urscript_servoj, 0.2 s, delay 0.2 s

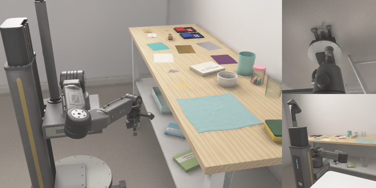R joints 93 94 75 139 -106 83 43, 347 -106 119, 4 -2 -100, 8 -100 2, 40. Torso joints 281. Base. Camera 161 -1394 1029, 15 88 -46, 98 -17 -1
servoj([1.6190, 1.6424, 1.3109, 2.4198, -1.8528, 1.4416, 0.7511])
rq_move(0)
set_torso([0.281])
set_base([0.000, 0.000, 0.0000])

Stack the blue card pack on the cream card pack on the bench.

servoj([1.6206, 1.6425, 1.3100, 2.4213, -1.8540, 1.4410, 0.7512])
set_base([0.053, 0.000, 0.0000])
